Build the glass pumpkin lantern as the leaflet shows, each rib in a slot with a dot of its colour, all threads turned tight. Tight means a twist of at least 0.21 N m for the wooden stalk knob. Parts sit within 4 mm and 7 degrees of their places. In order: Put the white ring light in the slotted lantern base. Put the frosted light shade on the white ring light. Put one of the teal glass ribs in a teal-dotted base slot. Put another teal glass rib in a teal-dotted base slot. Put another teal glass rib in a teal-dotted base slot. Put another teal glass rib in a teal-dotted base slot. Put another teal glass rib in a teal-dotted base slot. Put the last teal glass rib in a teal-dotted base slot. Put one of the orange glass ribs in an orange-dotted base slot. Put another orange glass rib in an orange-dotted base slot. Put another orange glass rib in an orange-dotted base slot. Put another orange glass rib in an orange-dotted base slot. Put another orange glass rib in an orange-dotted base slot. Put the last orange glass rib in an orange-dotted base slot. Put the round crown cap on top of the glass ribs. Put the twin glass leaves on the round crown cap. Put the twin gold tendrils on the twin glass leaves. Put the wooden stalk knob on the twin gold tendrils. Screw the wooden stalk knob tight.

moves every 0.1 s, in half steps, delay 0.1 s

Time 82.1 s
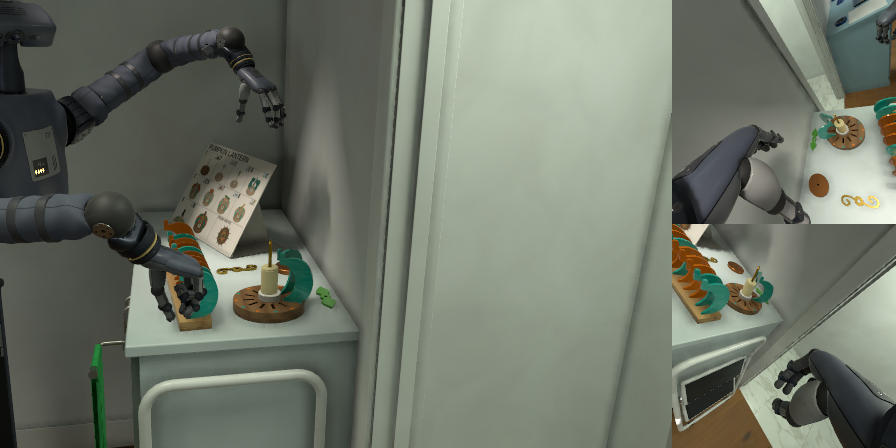C517 R436617503504600502576496564011t515534625i524560625m506560625r490540566l478539559e341579496 L450557668501600500420501560096t515512623i521394624m504394625r487393622l472396602e373523735

hold
hold
R495498522500494500500
R490498545500488500500
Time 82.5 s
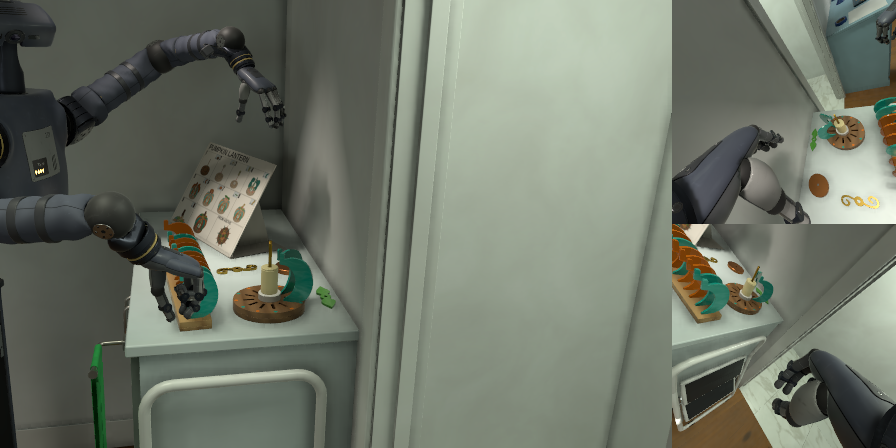C517 R436617505504600502575495566011t515534625i524560625m506560625r490540566l478539559e341579496 L450557668501600500420501560096t515512623i521394624m504394625r487393622l472396602e373523735

R485498571500482500500
R483496595500478500500
R479494609500474500500
R478494615502472500500
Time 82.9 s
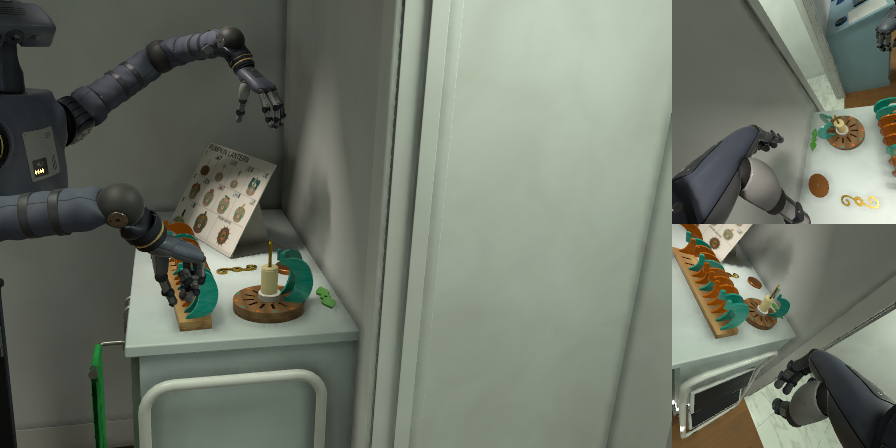C517 R432616525504600502563496577011t515534625i524560625m506560625r490540566l478539559e340580496 L450557667501600500420501560096t515512623i521394624m504394625r487393622l472396602e373523735

R480496615502472502500e520504509
R480496615502472502500e529502513
R478496615502470500500
R478496615500470500500
